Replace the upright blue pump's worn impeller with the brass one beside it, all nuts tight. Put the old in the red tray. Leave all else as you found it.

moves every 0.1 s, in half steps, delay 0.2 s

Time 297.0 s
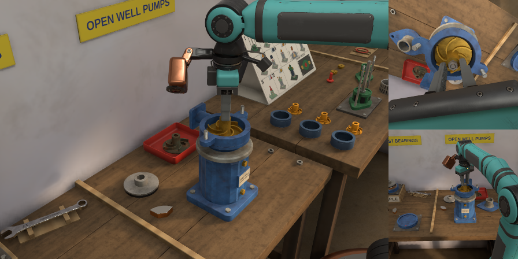C532 R514621459500600500497500400026

R502498498500362498500
R502496498500362498500
R502498498500364498500
R502498500500364500500
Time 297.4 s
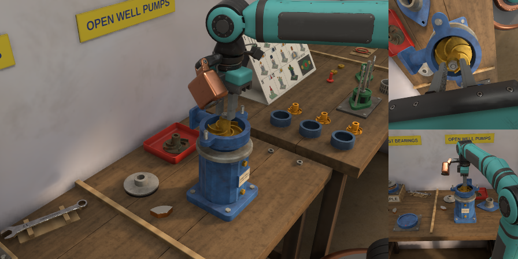C532 R514621459499600501572501430026

R502498500500374500500
R502498500500414500500
R500498500500456498474
hold
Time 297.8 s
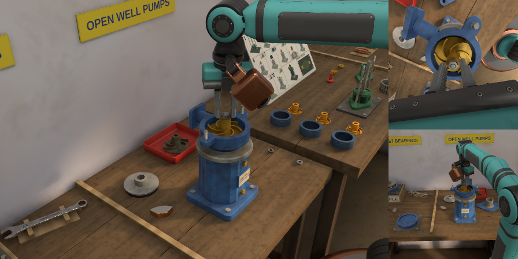C532 R514621459499600500599501515026

hold
R502498498
R502498498500512500500
R502498498500552500500
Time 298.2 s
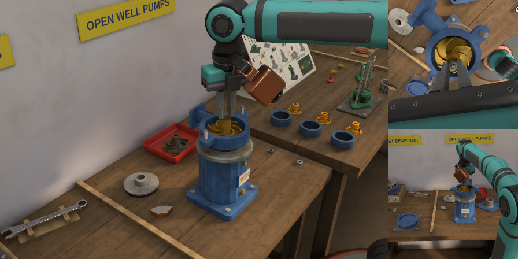C532 R514621459500600500594500534016

R502498498500596500500
R502498498500624500500
R502498498500634500500
R502498498500636500500
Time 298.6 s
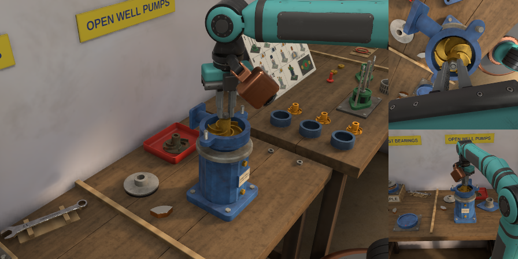C532 R514621459500600500600500508016

R502498498500638502500
R502498498500638502500
R502498498500636502500
R502498498500636502500
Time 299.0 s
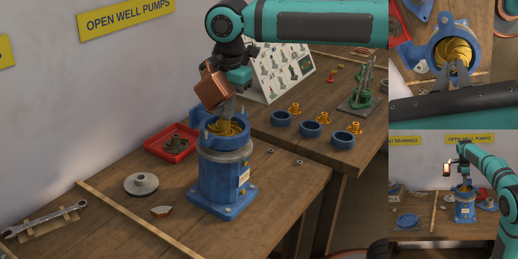C532 R514621459500600500574500433016

R502498498500636502500
R502498498500638502500
R502498498500638500500
R502498498500638500500
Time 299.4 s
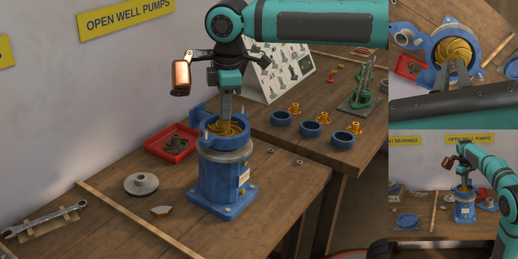C532 R514621459500600500501500400016

R502498498500636500500
R502498498500636500500
R502498498500636500500
R502498498500638500500
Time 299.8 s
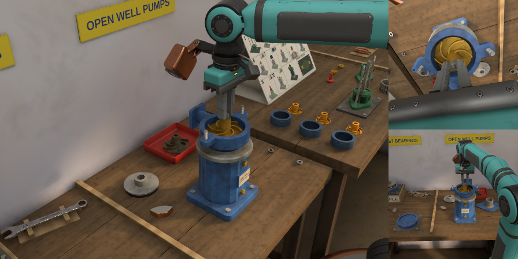C532 R514621459500600500434500425016

R502498498500638500500
R502498498500638500500
R502498498500636500500
R502498498500636500500
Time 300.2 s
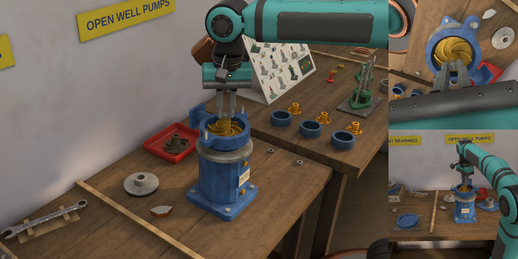C532 R514621459500600500400500498016

R502498498500638500500
R502498498500638500500
R502498498500638500500
R502498498500632500500
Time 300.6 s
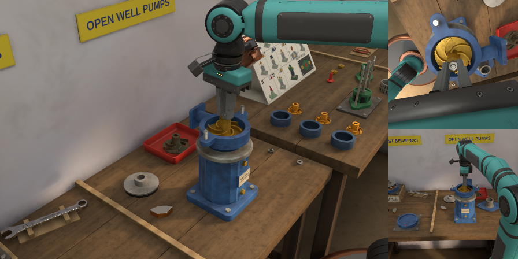C532 R514621459500600500439500579016

R502498498500594500500
R502498498500550500500
hold
hold
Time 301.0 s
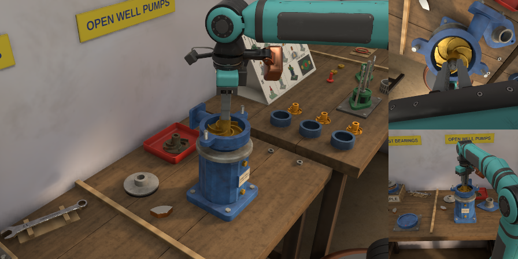C532 R514621459500600500505500600016

hold
R502498498500500500510
hold
hold
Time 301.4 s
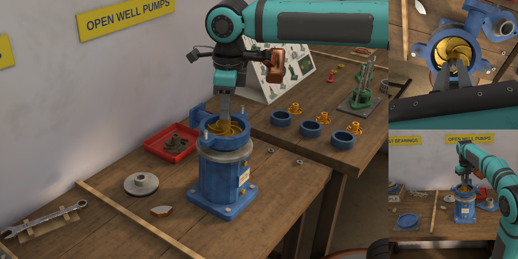C532 R514621459500600500519500598016

hold
R500498500500494500500
R500498500500458500500
R502498500500414500500
R502498498500380500500
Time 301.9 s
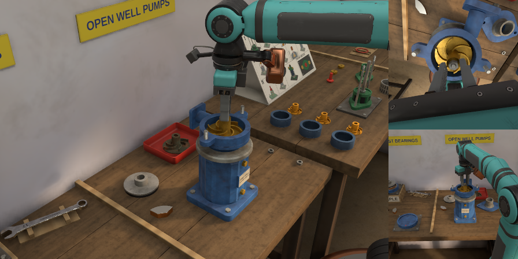C532 R514621459500600500518500598026

R502498498500366500500
R502498498500364500500
R502498500500362500500
R502498500500362502500
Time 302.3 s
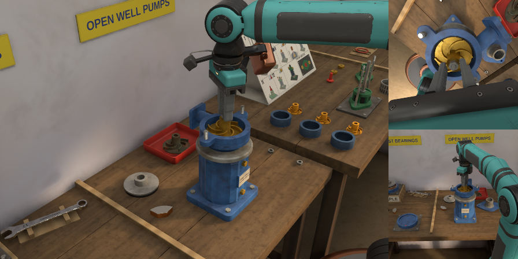C532 R514621459500600500459500591026

R502498500500362502500
R502498500502364502500
R502496498502364502500
R502496498500364500500
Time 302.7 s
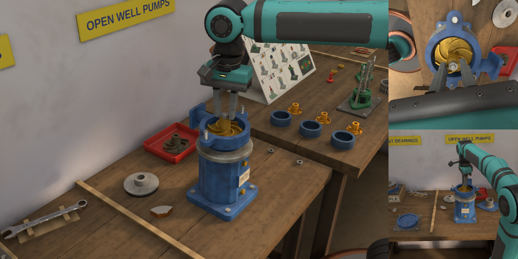C532 R514621459500600499408500540026

R502498498500362500500
R502498500500362500500
R502498500500362502500
R502498500500364500500
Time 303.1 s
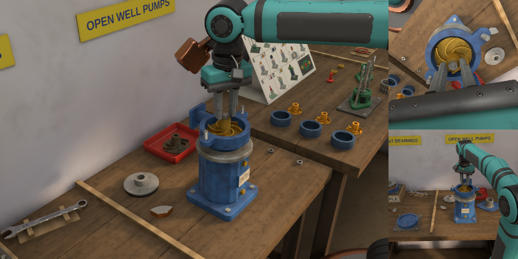C532 R514621459500600500408500460026

R502498500500364500500
R502498500500364500500
R502498500498362500500
R502498500498362500500
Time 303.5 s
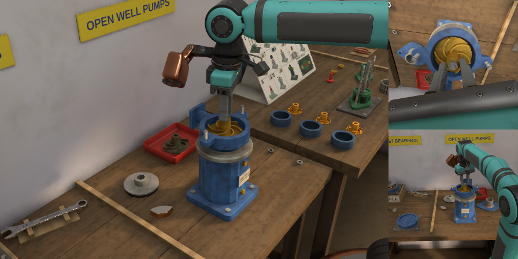C532 R514621459500600501478501402026

R502498498500362500500
R502498498500364500500
R502498498500364500500
R502498500500364500500
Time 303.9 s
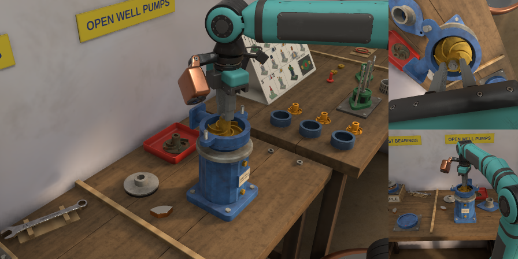C532 R514621459500600500549500413026

R502498500500362500500
R502498500500364498500
R502498500500396498500
R500498500500442498474
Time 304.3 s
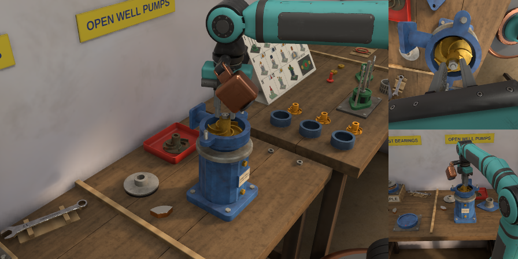C532 R514621459499600500597501477026

R502498498500478500500
R502498498
hold
R502498498500502500500
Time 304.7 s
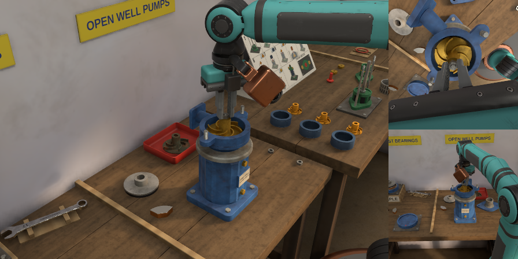C532 R514621459500600500594500533016

R502498498500534500500
R502498498500576500500
R502498498500612500500
R502498498500628500500
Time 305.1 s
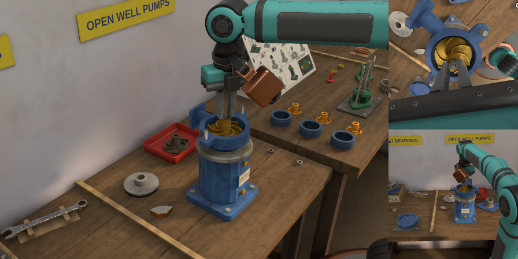C532 R514621459500600500597500524016

R502498498500632500500
R502498498500634500500
R502498498500634500500
R502498498500634500500
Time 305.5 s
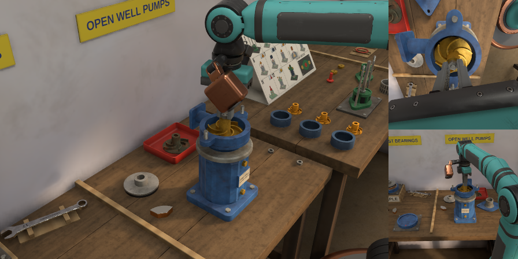C532 R514621459500600500587500450016

R502498498500634500500
R502498498500634500500
R502498498500632500500
R502498498500632500500
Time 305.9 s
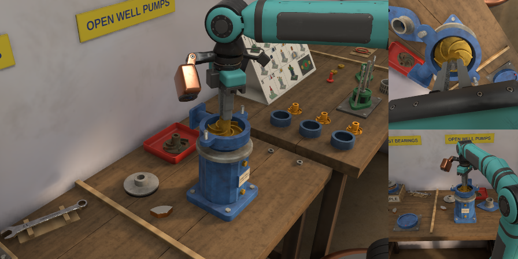C532 R514621459500600500523500403016

R502498498500634500500
R502498498500634500500
R502498498500634500500
R502498498500632500500
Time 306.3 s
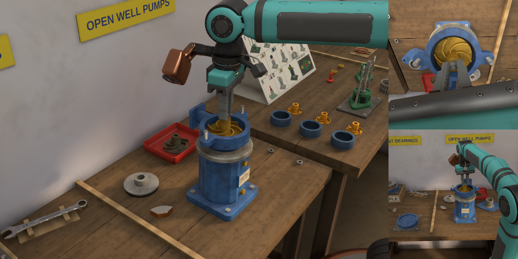C532 R514621459500600500446500416016

R502498498500634500500
R502498498500634500500
R502498498500634500500
R502498498500632500500
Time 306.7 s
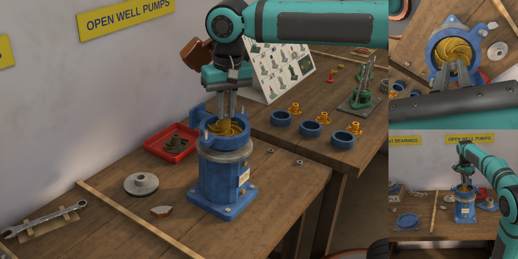C532 R514621459500600500402500481016

R502498498500618500500
R502498498500602500500
R502498498500582500500
R502498498500566500500
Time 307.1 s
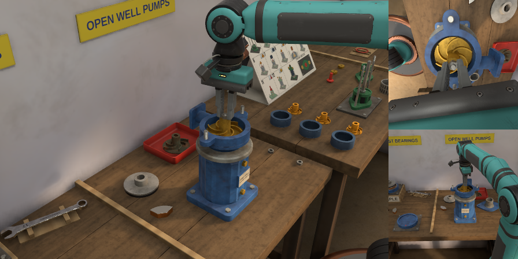C532 R514621459500600500416500554016

R502498498500552500500
R502498498500542500500
R502498498500528500500
hold
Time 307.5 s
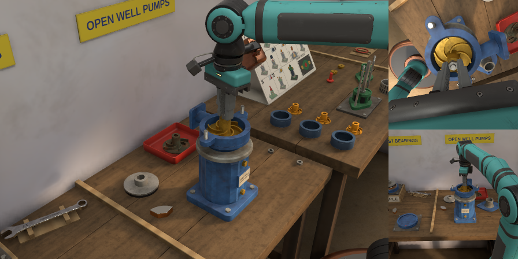C532 R514621459500600500442500582016

hold
hold
R502498498500504500511
hold
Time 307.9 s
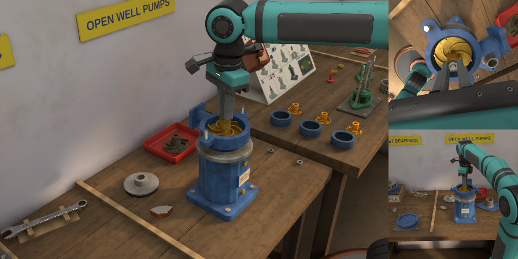C532 R514621459500600500449500586016

hold
hold
R502496500
R502488500
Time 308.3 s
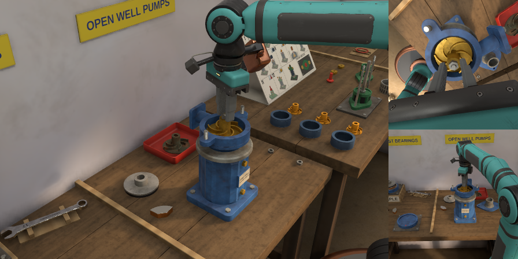C532 R514621459500600500450500587027

R502476500500498500500
R506470510500490500500
R510472524500476500500
R520482550500454500500
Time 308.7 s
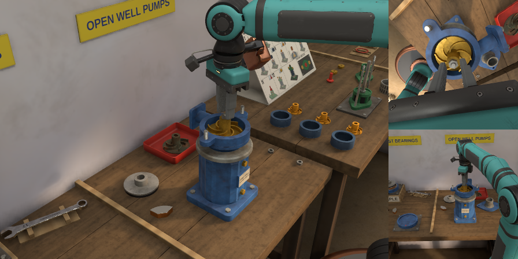C532 R514619459500600500450500586027

R528490574500430500500
R534502596500410500500
R537510606500398500540
R535526610500392500540
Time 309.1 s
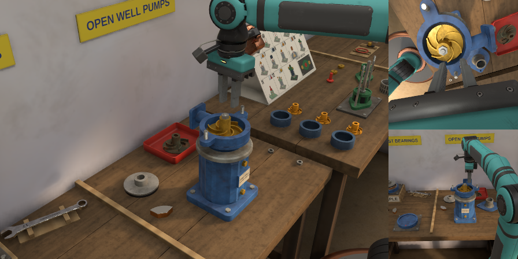C532 R517616469500600500426500568027

R533544608502392500535
R526568602502394500500
R518592592502398500500
R510612582502404500500
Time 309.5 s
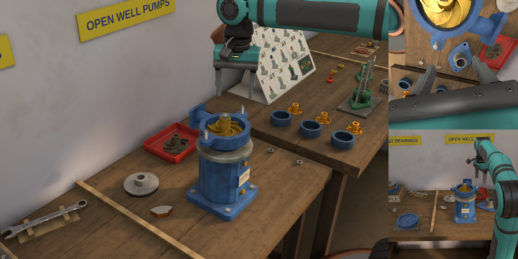C532 R522620485500600499402500518072

R504624572502410500500
R500624564502418500500
R500616556502426502500
R500602546500438502500
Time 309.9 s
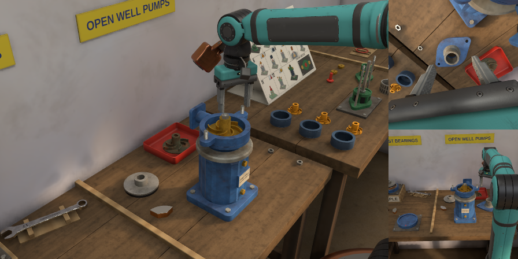C532 R524641502500600500411500454072

R502584534500452500500
R500564522500468500500
R500542510
R500524502
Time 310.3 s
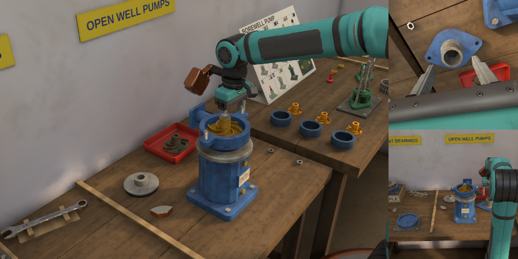C532 R523657509500600499431500427072

R502510498502498500500
hold
hold
hold
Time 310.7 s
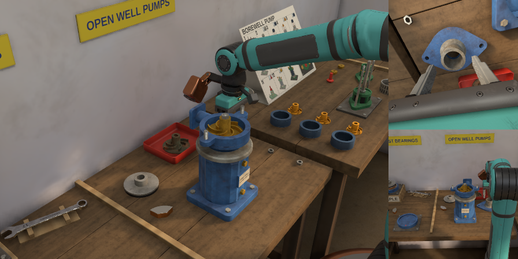C532 R523664511500600500437500422072

R500510498
R500526498
R500548498
R502560498
R502556498
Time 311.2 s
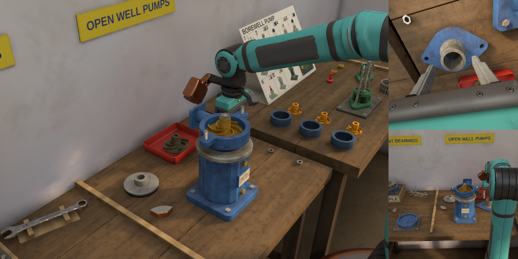C532 R523666511500600500437500422072

R502540498
R502520498
R500506498
hold
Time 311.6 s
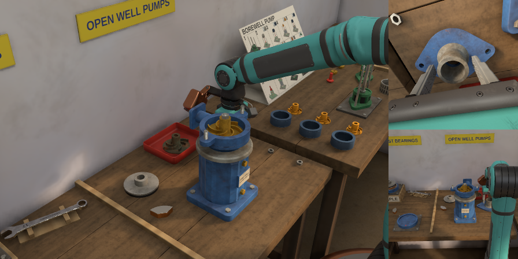C532 R523675511500600500437500422072

hold
R502498498500500500460
R502498498500500500460
R502498498500500500460
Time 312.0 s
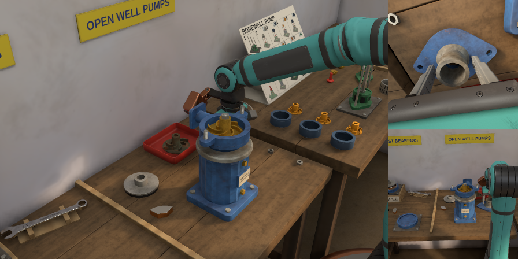C532 R523676511500600500437500422072

R502498498500500502490
R502498498500500500490
R502498498500500500490
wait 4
R500488498
R500478498
R500456498
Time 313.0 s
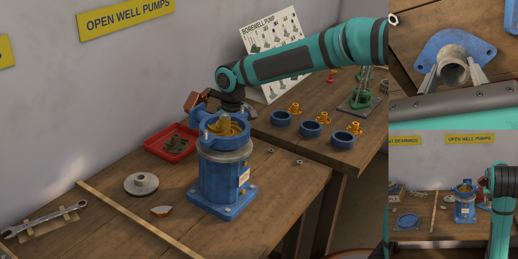C532 R523677511500600500437500422054

R500430498500498502500
R500400496502492502500
R502374494502486502500
R502354492500476500500
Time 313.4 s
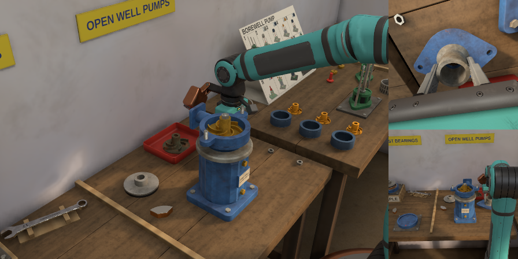C532 R523670511500600500438500422054

R502344488500468500500
R500342484500460500500
R498342478502456500500
R496344466502458502500
